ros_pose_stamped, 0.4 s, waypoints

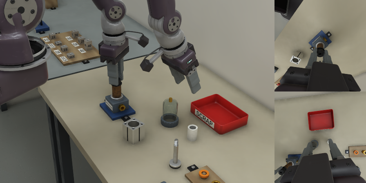R 508 -305 1010, 39 -10 -92, -25 -97 0, 56. L 461 -80 965, 1 0 -100, 96 27 1, 23. Base. Camera -362 -850 1587, 66 55 -51, 64 -77 0
right_pose: {position: {x: 0.5084, y: -0.3052, z: 1.0100}, orientation: {x: 0.971, y: -0.125, z: 0.202, w: 0.024}}
right_gripper: {position: 0.0557}
left_pose: {position: {x: 0.4609, y: -0.0804, z: 0.9650}, orientation: {x: 0.603, y: 0.798, z: 0.002, w: 0.007}}
left_gripper: {position: 0.0231}
base: {forward: 0.0000, left: 0.0000, turn_left: 0.000}

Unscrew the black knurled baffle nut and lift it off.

right_pose: {position: {x: 0.5084, y: -0.3051, z: 1.0100}, orientation: {x: 0.971, y: -0.124, z: 0.202, w: 0.024}}
left_pose: {position: {x: 0.4609, y: -0.0795, z: 0.9661}, orientation: {x: 0.387, y: 0.922, z: -0.002, w: 0.010}}
left_gripper: {position: 0.0010}
base: {forward: 0.0000, left: -0.0001, turn_left: 0.000}
